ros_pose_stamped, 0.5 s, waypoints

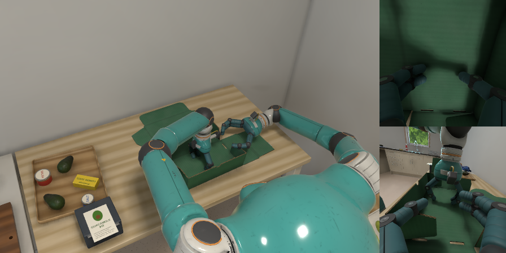R 509 -165 96, -3 99 -15, 98 6 19, 57, tips 0 -36 137, 12 38 139, -12 39 139. L 518 -53 12, 0 -1 -100, -100 -2 0, 59, tips 0 38 137, 12 -38 139, -12 -38 139. Base. Camera -254 446 1028, 64 -37 -67, -48 -88 3
right_pose: {position: {x: 0.5094, y: -0.1654, z: 0.0960}, orientation: {x: -0.473, y: -0.594, z: -0.496, w: 0.421}}
right_gripper: {position: 0.0570}
right_thumb: {thumb_x: 0.0000, thumb_y: -0.0358, thumb_z: 0.1367}
right_index: {index_x: 0.0115, index_y: 0.0380, index_z: 0.1389}
right_middle: {middle_x: -0.0115, middle_y: 0.0386, middle_z: 0.1386}
left_pose: {position: {x: 0.5177, y: -0.0529, z: 0.0116}, orientation: {x: 0.715, y: -0.699, z: 0.005, w: 0.003}}
left_gripper: {position: 0.0594}
left_thumb: {thumb_x: 0.0000, thumb_y: 0.0382, thumb_z: 0.1371}
left_index: {index_x: 0.0115, index_y: -0.0383, index_z: 0.1388}
left_middle: {middle_x: -0.0115, middle_y: -0.0382, middle_z: 0.1386}
base: {forward: 0.0000, left: 0.0000, turn_left: 0.000}

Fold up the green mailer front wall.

right_pose: {position: {x: 0.5260, y: -0.1637, z: 0.0856}, orientation: {x: -0.472, y: -0.595, z: -0.498, w: 0.418}}
right_gripper: {position: 0.0587}
right_thumb: {thumb_x: 0.0000, thumb_y: -0.0368, thumb_z: 0.1378}
right_index: {index_x: 0.0115, index_y: 0.0383, index_z: 0.1389}
right_middle: {middle_x: -0.0115, middle_y: 0.0383, middle_z: 0.1386}
left_pose: {position: {x: 0.5163, y: -0.0520, z: -0.0044}, orientation: {x: 0.708, y: -0.706, z: 0.003, w: 0.004}}
left_gripper: {position: 0.0611}
left_thumb: {thumb_x: 0.0000, thumb_y: 0.0393, thumb_z: 0.1387}
left_index: {index_x: 0.0115, index_y: -0.0383, index_z: 0.1394}
left_middle: {middle_x: -0.0115, middle_y: -0.0391, middle_z: 0.1403}
base: {forward: -0.0003, left: 0.0001, turn_left: 0.000}
